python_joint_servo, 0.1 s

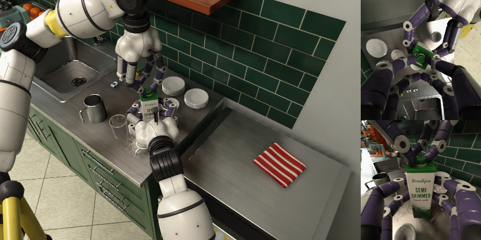R joints 65 -12 -62 89 -130 45 -80, 592 514 144, 19 95 -26, 98 -19 0, 59, tips 30 -42 234, 29 43 234, -29 43 234, -29 -42 234. L joints 130 62 -98 96 -67 115 -125, 586 551 245, -1 -1 -100, -96 -28 1, 20, tips 30 23 235, 29 -23 234, -29 -10 230, -29 11 230. Torso joints 498. Camera 372 -210 910, 30 60 -74, 90 -43 2
right.servo_j([1.140, -0.202, -1.084, 1.561, -2.267, 0.789, -1.394])
right.gripper.move(0.059)
right.move_thumb(0.030, -0.042, 0.234)
right.move_index(0.029, 0.043, 0.234)
right.move_middle(-0.029, 0.043, 0.234)
right.move_ring(-0.029, -0.042, 0.234)
left.servo_j([2.262, 1.079, -1.706, 1.683, -1.169, 2.000, -2.187])
left.gripper.move(0.020)
left.move_thumb(0.030, 0.023, 0.235)
left.move_index(0.029, -0.023, 0.234)
left.move_middle(-0.029, -0.010, 0.230)
left.move_ring(-0.029, 0.011, 0.230)
torso.move(0.498)

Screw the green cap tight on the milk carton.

right.servo_j([1.141, -0.201, -1.084, 1.560, -2.260, 0.787, -1.401])
right.gripper.move(0.044)
right.move_thumb(0.029, -0.013, 0.224)
right.move_index(0.029, 0.002, 0.219)
right.move_middle(-0.029, 0.002, 0.220)
right.move_ring(-0.029, -0.003, 0.220)
left.servo_j([2.319, 1.068, -1.789, 1.677, -1.163, 1.964, -2.414])
left.gripper.move(0.005)
left.move_thumb(0.029, 0.004, 0.227)
left.move_index(0.029, 0.004, 0.223)
left.move_middle(-0.029, 0.003, 0.224)
left.move_ring(-0.029, -0.002, 0.225)
